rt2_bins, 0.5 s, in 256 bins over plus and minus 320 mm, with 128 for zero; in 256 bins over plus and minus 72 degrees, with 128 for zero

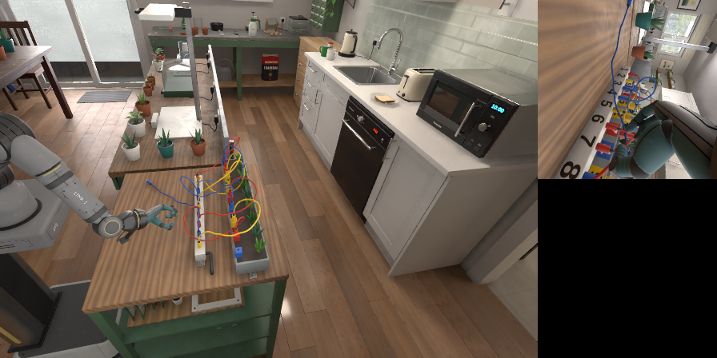R 561 -80 886, 81 -11 -57, 24 96 15, 13, tips 15 22 91, 14 57 92, 5 36 62. Base. Camera 696 -751 1595, 21 75 -63, 97 -22 6

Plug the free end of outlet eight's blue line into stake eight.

0 111 163 129 149 172 115 215 128 128 128 128 128 128 128 128 128 128 128 128
